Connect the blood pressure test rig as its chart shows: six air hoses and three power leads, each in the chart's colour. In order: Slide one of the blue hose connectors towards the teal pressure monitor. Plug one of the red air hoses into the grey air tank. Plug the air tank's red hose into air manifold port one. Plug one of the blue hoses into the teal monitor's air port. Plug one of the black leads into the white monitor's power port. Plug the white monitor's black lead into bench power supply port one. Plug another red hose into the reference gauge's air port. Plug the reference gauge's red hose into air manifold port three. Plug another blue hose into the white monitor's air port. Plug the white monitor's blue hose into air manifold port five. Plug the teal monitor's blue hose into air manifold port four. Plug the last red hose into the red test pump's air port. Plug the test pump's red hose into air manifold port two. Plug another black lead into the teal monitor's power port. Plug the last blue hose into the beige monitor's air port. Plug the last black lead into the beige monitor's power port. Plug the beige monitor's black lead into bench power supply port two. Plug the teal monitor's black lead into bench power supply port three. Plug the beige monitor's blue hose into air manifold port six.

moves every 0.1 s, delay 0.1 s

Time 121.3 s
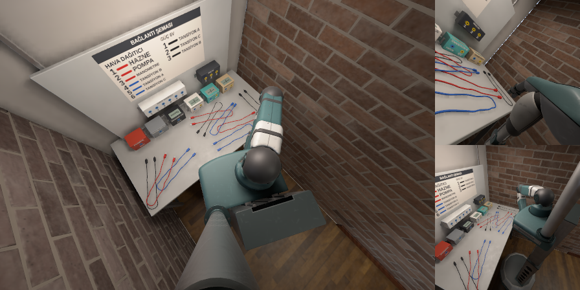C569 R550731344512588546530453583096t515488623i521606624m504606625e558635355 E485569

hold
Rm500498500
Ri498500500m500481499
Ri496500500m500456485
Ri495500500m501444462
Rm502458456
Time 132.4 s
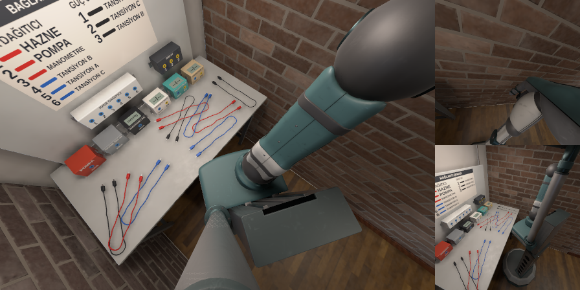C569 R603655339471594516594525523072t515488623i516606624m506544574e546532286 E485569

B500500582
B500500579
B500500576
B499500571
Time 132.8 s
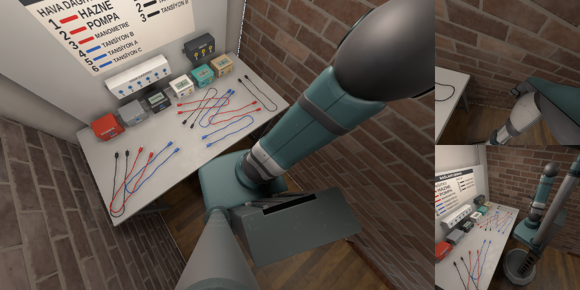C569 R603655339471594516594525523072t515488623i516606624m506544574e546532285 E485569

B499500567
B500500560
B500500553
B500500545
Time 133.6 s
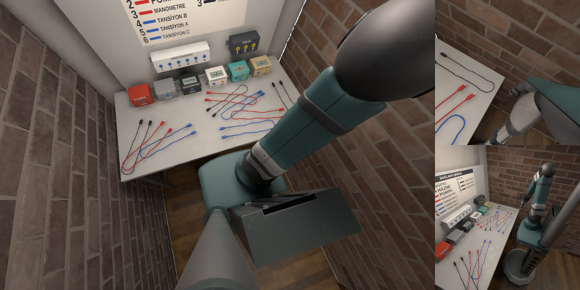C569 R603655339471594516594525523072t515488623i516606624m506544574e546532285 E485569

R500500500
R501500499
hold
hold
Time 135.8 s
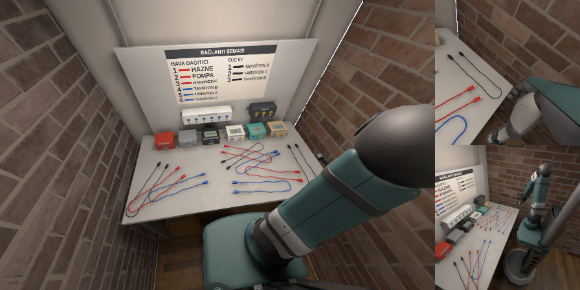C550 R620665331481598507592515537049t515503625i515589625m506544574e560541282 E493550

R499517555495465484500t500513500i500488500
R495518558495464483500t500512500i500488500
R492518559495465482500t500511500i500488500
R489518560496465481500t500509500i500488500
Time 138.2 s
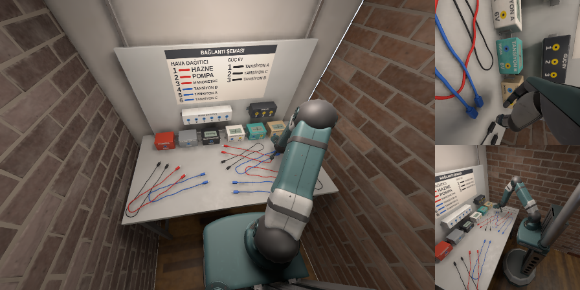C550 R602690404562576520469500595009t515529624i516564625m506544574e565570329 E493550

R491519497
R490524497500499500500
R491524497500499500500
R494521499500499500500
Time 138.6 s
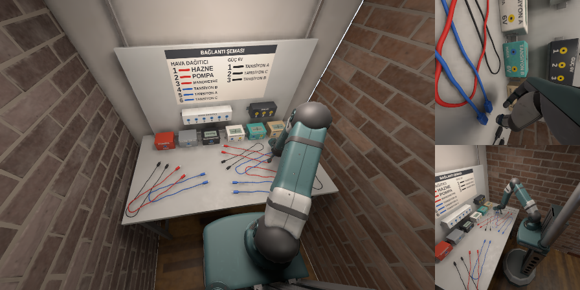C550 R599698403562576521468500595009t515529624i516564625m506544574e565576333 E493550

R497516499
R499511500
R500511500
R500511501t507498501
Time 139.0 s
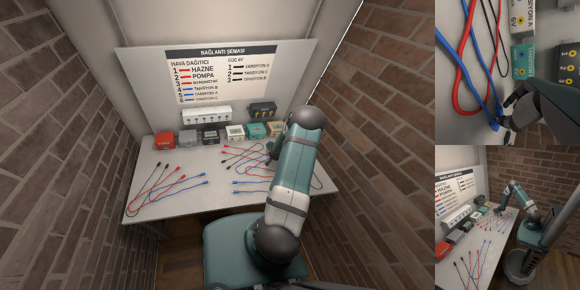C550 R598703403562575522467500594008t509531623i516564625m506544574e566579336 E493550

R500511501t510498502
R499512501
Rt513497502
Rt514496502
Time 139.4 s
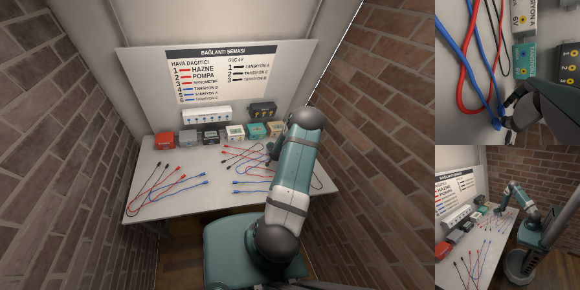C550 R599704403562575522467500594006t505533623i516564625m506544574e567580336 E493550

Rt516495502
Rt517495503
Rt519494503
R497509502t516500503i500495500
R497505502t512502502
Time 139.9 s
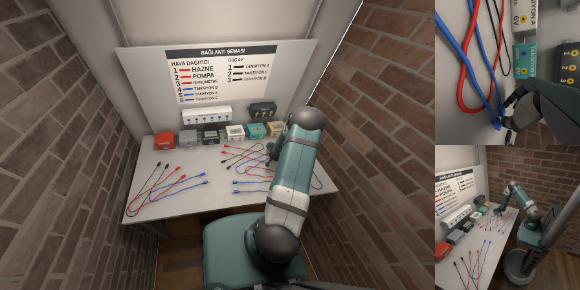C550 R599703403563575522467500594006t506533623i516564626m506544574e567580336 E493550

R497501501t510503502i500494500
R496501502t509505501i501494500
Rt508506501i501494500
Rt508507500i501494500
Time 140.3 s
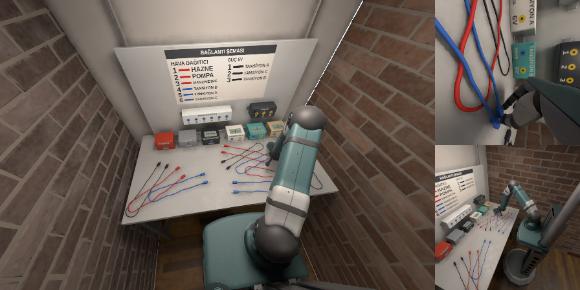C550 R598703403562575522467500594000t508536624i516557626m506544574e566579335 E493550

Rt506505500i500494499
R498501500t505504499i501494498
Rt506512496i502487495m500500497
Rt507519492i504481491
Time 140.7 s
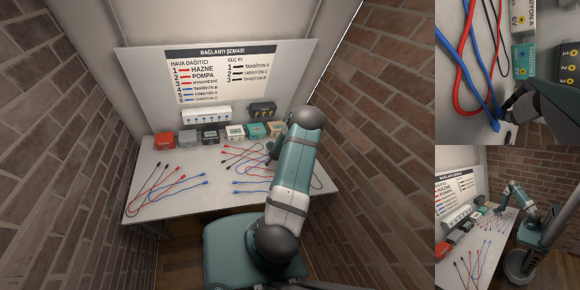C550 R598703403562576522467500594000t510539624i516554626m506544574e565579335 E493550

Rt507521491i504481491m500500497
Rt507522491i504481491m500500497
Rt504512496i502492497m500500499
R501501499t501500500i500502501m500500501
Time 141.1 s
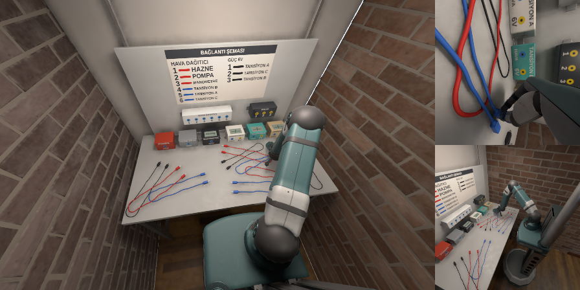C550 R597703403562576522467500594000t510539624i517551624m506544570e566579335 E493550

Rt500498500i499504501m500500502
Rt501496500i499505500
Rt502489500i498511499m500500501
Rt505479500i499519500m500500502
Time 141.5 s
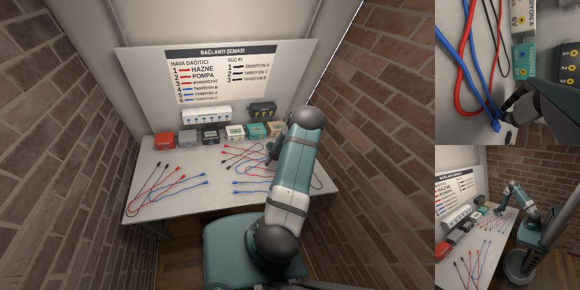C550 R598703403562576522467500594000t509537624i516555625m506544572e566579335 E493550

Rt507478500i499516501
Rt509482499m500500502
Rt507490499i500503500
Rt501502501
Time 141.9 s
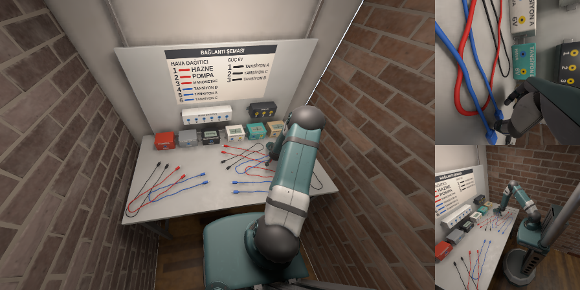C550 R598703403562576521467500594028t517515623i515572626m506544574e566579335 E493550

Rt498506501
Rt497507501
R500495501t498505500
R500487501
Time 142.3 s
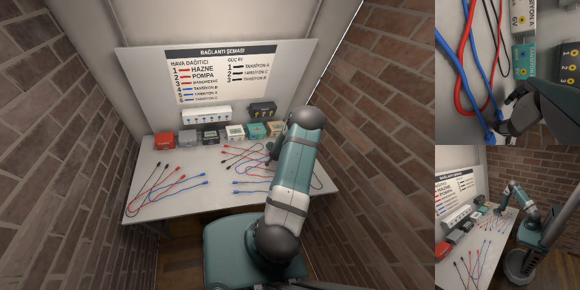C550 R598703403562576521467500594024t516519624i515572625m506544574e565578334 E493550

R502478501
R504470502
R507472502500501500500
R508480502
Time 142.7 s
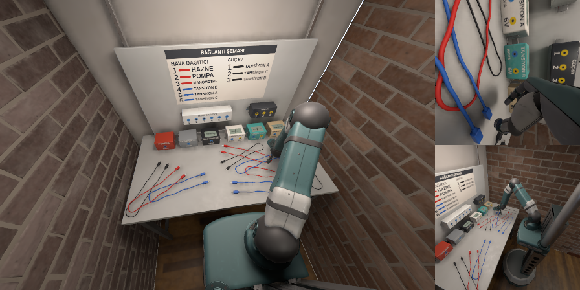C550 R599693403562576521467500595022t515521624i515572625m506544574e564571330 E493550

R507489502500501500500
hold
hold
hold
